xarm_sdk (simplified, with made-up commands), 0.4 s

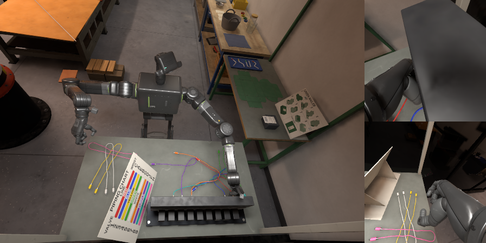R 370 -365 1169, 17 31 -94, 87 -50 -1, 25, tips 16 19 106, 16 74 108, 6 44 74, -10 40 66, -21 39 60. L 623 535 895, 35 -20 -91, 6 -97 24, 1, tips 17 -35 106, 20 -57 108, 7 -45 62, -10 -43 56, -22 -42 50. Base. Camera 821 6 2057, -56 14 -81, 3 99 15
right.set_servo_cartesian([369.7, -365.1, 1169.3, -179.5, -20.6, 59.9])
right.set_gripper_position(218)
right.move_thumb(16.1, 19.2, 106.2)
right.move_index(16.4, 74.1, 107.5)
right.move_middle(6.4, 43.6, 73.7)
right.move_ring(-9.7, 40.1, 66.2)
right.move_little(-21.5, 39.1, 59.6)
left.set_servo_cartesian([623.1, 535.4, 894.8, 165.2, -19.3, 8.8])
left.set_gripper_position(12)
left.move_thumb(16.8, -34.6, 105.7)
left.move_index(19.5, -56.9, 107.9)
left.move_middle(6.6, -44.9, 62.1)
left.move_ring(-10.2, -43.0, 55.8)
left.move_little(-22.1, -42.3, 50.5)
base.move(0.0, 0.0, 0.0)

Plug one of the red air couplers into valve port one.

right.set_servo_cartesian([370.1, -365.2, 1169.1, -179.5, -20.6, 59.9])
right.set_gripper_position(222)
right.move_thumb(16.6, 19.2, 105.9)
right.move_index(15.9, 74.3, 107.4)
right.move_middle(6.4, 43.6, 73.8)
right.move_ring(-9.8, 40.1, 66.3)
right.move_little(-21.5, 39.5, 59.0)
left.set_servo_cartesian([620.5, 534.8, 894.5, 165.1, -19.2, 8.7])
left.set_gripper_position(0)
left.move_thumb(22.1, -49.6, 98.7)
left.move_index(21.4, -41.8, 97.8)
left.move_middle(6.6, -45.0, 62.0)
left.move_ring(-10.6, -42.3, 56.4)
left.move_little(-21.8, -42.4, 50.6)
base.move(-0.1, 0.0, 0.0)
